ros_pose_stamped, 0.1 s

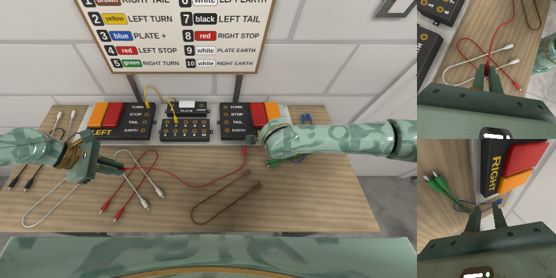R 449 -252 90, 52 -44 -73, 85 28 44, 26. L 336 272 81, 10 -57 -81, -99 -17 0, 11. Base. Head 0 57. Camera 107 0 605, 54 0 -84, 0 -100 0
right_pose: {position: {x: 0.4492, y: -0.2518, z: 0.0901}, orientation: {x: 0.599, y: 0.712, z: 0.003, w: 0.366}}
right_gripper: {position: 0.0260}
left_pose: {position: {x: 0.3357, y: 0.2720, z: 0.0810}, orientation: {x: 0.728, y: -0.614, z: 0.235, w: 0.197}}
left_gripper: {position: 0.0110}
base: {forward: 0.0000, left: 0.0000, turn_left: 0.000}
head: {pan: 0.002, tilt: 1.000}

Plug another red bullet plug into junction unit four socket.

right_pose: {position: {x: 0.4470, y: -0.2413, z: 0.0920}, orientation: {x: 0.536, y: 0.750, z: 0.001, w: 0.387}}
left_pose: {position: {x: 0.3357, y: 0.2719, z: 0.0810}, orientation: {x: 0.728, y: -0.614, z: 0.235, w: 0.197}}
left_gripper: {position: 0.0000}
base: {forward: 0.0000, left: -0.0001, turn_left: 0.000}
